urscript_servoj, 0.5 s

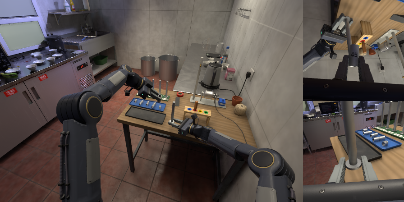R joints 4 78 24 56 59 39 56, 697 107 74, 34 92 -18, 94 -35 0, 31. L joints 5 40 -4 54 31 70 85, 666 195 264, 36 -66 -66, 93 31 19, 19. Torso joints 455. Camera 58 29 685, 77 26 -58, 32 -95 0
servoj([0.0753, 1.3532, 0.4259, 0.9770, 1.0292, 0.6754, 0.9799]) # right
rq_move(182) # right
servoj([0.0828, 0.6898, -0.0694, 0.9396, 0.5370, 1.2157, 1.4895]) # left
rq_move(211) # left
set_torso([0.455])

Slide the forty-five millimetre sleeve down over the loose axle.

servoj([0.0759, 1.3528, 0.4272, 0.9780, 1.0302, 0.6754, 0.9782]) # right
rq_move(255) # right
servoj([0.0454, 0.7174, -0.0744, 0.9045, 0.5927, 1.2379, 1.7202]) # left
rq_move(254) # left
